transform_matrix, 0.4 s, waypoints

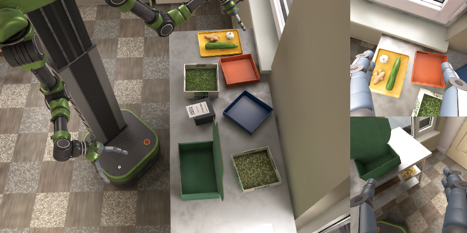R 493 -239 288, 79 22 -57, 27 -96 -1, 126, tips 0 -75 146, 12 74 147, -12 74 147. L 343 799 303, 27 44 -86, 85 -53 0, 126, tips 0 75 145, 12 -74 147, -12 -74 147. Base. Camera 1091 -386 1634, -37 33 -87, 72 70 -5
right matrix: 0.555 0.267 0.788 0.493 0.149 -0.964 0.222 -0.239 0.818 -0.006 -0.574 0.288; gripper: 0.126; thumb: 0.000 -0.075 0.146; index: 0.012 0.074 0.147; middle: -0.012 0.074 0.147
left matrix: 0.455 0.847 0.274 0.343 0.725 -0.531 0.439 0.799 0.518 -0.002 -0.856 0.303; gripper: 0.126; thumb: 0.000 0.075 0.145; index: 0.012 -0.074 0.147; middle: -0.012 -0.074 0.147
base: 0.000 0.000 0.000

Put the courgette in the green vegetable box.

right matrix: 0.555 0.268 0.787 0.494 0.152 -0.963 0.221 -0.235 0.818 -0.002 -0.576 0.289
left matrix: 0.455 0.848 0.274 0.344 0.725 -0.531 0.439 0.804 0.517 -0.001 -0.856 0.299
